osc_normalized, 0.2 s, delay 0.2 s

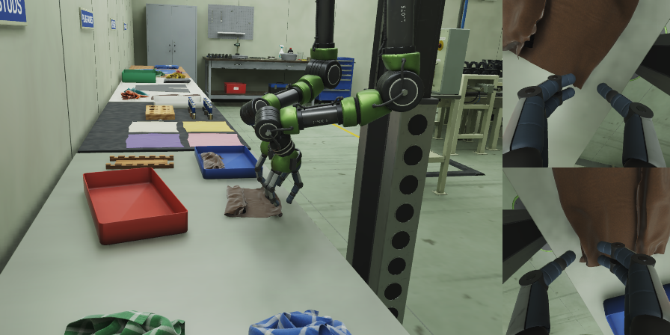R 262 -60 865, 3 1 -100, 97 -25 3, 32, tips 0 -25 145, 12 24 146, -12 24 146. L 277 114 868, 4 -2 -100, -97 -25 -4, 32, tips 0 25 146, 12 -24 146, -12 -24 146. Base. Camera 637 1257 1316, -22 -93 -29, -98 21 4

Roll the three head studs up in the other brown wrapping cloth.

[0.003, 0.003, -0.051, -0.001, 0.010, -0.001, 0.49, 0.000, 0.000, 0.000, 0.000, 0.000, 0.000, 0.000, 0.000, 0.000, 0.005, -0.010, -0.060, 0.012, 0.027, 0.001, 0.49, 0.000, 0.000, 0.000, 0.000, 0.000, 0.000, 0.000, 0.000, 0.000, 0.000, 0.000, 0.000]
